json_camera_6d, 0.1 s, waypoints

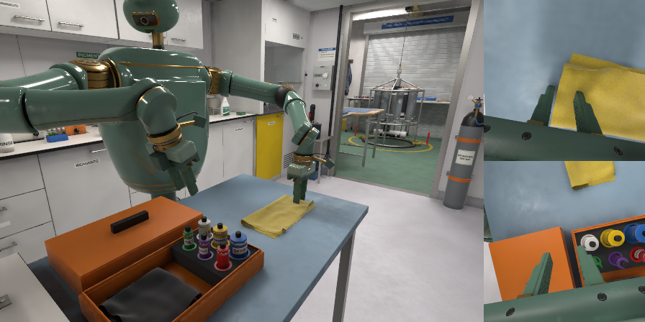R -130 60 624, 20 82 53, 78 19 -59, 37. L 192 124 898, -4 97 25, -62 17 -77, 30. Base. Camera 391, 0 -96 -29
{"right": {"position": [-0.130, 0.060, 0.624], "rotation": [0.588, -0.534, 0.607, 0.784, 0.193, -0.590], "gripper": 0.037}, "left": {"position": [0.192, 0.124, 0.898], "rotation": [0.786, 0.181, -0.591, -0.618, 0.175, -0.767], "gripper": 0.030}, "base": [0.000, 0.000, 0.000]}

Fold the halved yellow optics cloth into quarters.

{"right": {"position": [-0.129, 0.061, 0.624], "rotation": [0.586, -0.530, 0.612, 0.786, 0.190, -0.588], "gripper": 0.038}, "left": {"position": [0.192, 0.132, 0.900], "rotation": [0.785, 0.181, -0.592, -0.618, 0.173, -0.767], "gripper": 0.029}, "base": [0.000, 0.000, 0.000]}
